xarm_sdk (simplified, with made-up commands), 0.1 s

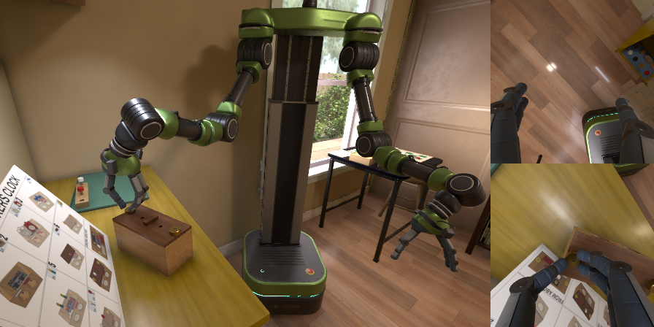R 614 -567 939, 0 1 -100, 7 100 1, 13, tips 0 -16 146, 12 15 147, -12 14 147. L 612 282 767, 22 -6 -97, -25 -97 0, 126, tips 0 75 145, 12 -74 147, -12 -74 147. Base. Camera 1159 -273 1258, -94 2 -34, 1 100 3
right.set_servo_cartesian([613.6, -566.9, 938.9, 179.5, -0.2, 175.7])
right.set_gripper_position(91)
right.move_thumb(0.0, -15.7, 145.6)
right.move_index(11.5, 15.2, 147.0)
right.move_middle(-11.5, 14.5, 147.2)
left.set_servo_cartesian([612.4, 281.9, 766.8, 180.0, -13.4, -14.4])
left.set_gripper_position(850)
left.move_thumb(0.0, 75.2, 145.4)
left.move_index(11.5, -74.1, 146.5)
left.move_middle(-11.5, -74.1, 146.5)
base.move(0.0, 0.0, 0.0)

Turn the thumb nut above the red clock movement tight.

right.set_servo_cartesian([613.4, -568.0, 938.9, 180.1, -0.1, 209.7])
right.set_gripper_position(89)
right.move_index(11.5, 15.8, 147.0)
right.move_middle(-11.5, 14.5, 146.3)
left.set_servo_cartesian([612.7, 281.6, 766.7, 180.0, -13.4, -14.4])
base.move(-0.1, 0.1, 0.0)
